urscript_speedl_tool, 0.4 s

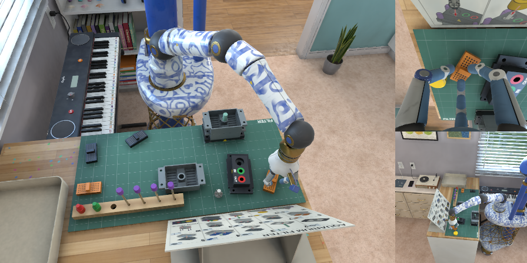R 273 825 416, 0 100 1, -92 0 39, 30, tips 0 -23 147, 20 12 147, -20 12 147. Base. Camera 873, 2 81 59, 100 -2 0

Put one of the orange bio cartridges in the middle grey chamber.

speedl(in_tool([-0.001, -0.001, 0.019, 0.00, 0.00, 0.00]), a=5)
rq_move(208)
set_thumb([0.000, 0.008, 0.000])
set_index([-0.005, -0.001, -0.001])
set_middle([0.008, -0.005, 0.000])
set_base([0.000, 0.000, 0.000])
